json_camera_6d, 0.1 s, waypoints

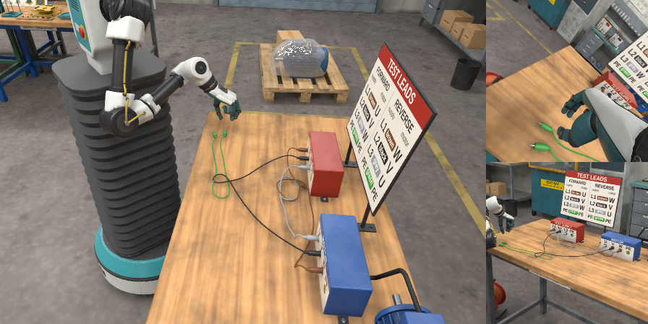R -63 -173 1361, -3 79 61, 100 -1 6, 26, tips 15 27 125, 23 68 126, 6 67 125, -10 40 66, -21 39 60. Base. Camera 780, 2 -79 -61
{"arm": {"position": [-0.063, -0.173, 1.361], "rotation": [-0.055, -0.610, 0.791, 0.998, -0.012, 0.061], "gripper": 0.026, "thumb": [0.015, 0.027, 0.125], "index": [0.023, 0.068, 0.126], "middle": [0.006, 0.067, 0.125], "ring": [-0.010, 0.040, 0.066], "little": [-0.021, 0.039, 0.060]}, "base": [0.000, 0.000, 0.000]}

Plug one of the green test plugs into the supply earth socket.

{"arm": {"position": [-0.065, -0.160, 1.373], "rotation": [-0.056, -0.610, 0.790, 0.998, -0.012, 0.061], "gripper": 0.026, "thumb": [0.015, 0.027, 0.125], "index": [0.023, 0.068, 0.126], "middle": [0.006, 0.068, 0.125], "ring": [-0.010, 0.040, 0.066], "little": [-0.021, 0.039, 0.060]}, "base": [0.000, 0.000, 0.000]}
